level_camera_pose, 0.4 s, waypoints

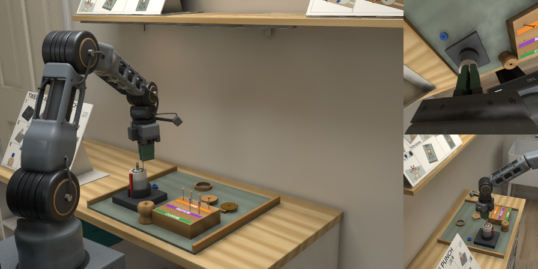R -178 460 1365, 1 100 0, 50 0 -87, 4. Camera 1464, -1 28 96, 100 3 0
R456615591501600500550500413004

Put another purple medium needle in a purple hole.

R455622591501600500550500413016
